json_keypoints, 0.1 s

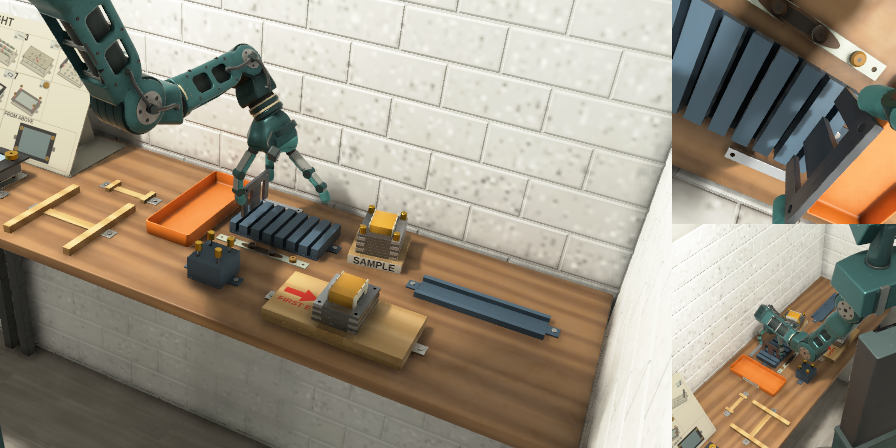R 504 75 95, 1 -1 -100, -49 87 -1, 144, tips 0 -116 131, 54 31 153, -54 31 153. Base. Camera -199 -975 794, 55 66 -52, 80 -59 9
{"arm": {"points": [502.7, 76.8, 214.9, 543.4, 3.7, 96.1, 463.9, 146.9, 93.7], "thumb": [0.0, -115.7, 131.4], "index": [54.2, 31.3, 153.4], "middle": [-53.9, 31.1, 153.4]}, "base": [0.0, 0.0, 0.000]}

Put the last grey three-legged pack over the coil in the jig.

{"arm": {"points": [491.1, 33.6, 230.9, 531.0, -37.8, 115.7, 458.9, 92.5, 106.6], "thumb": [0.0, -116.1, 131.2], "index": [46.0, 26.2, 153.6], "middle": [-45.4, 26.4, 153.5]}, "base": [-0.1, 0.0, 0.000]}
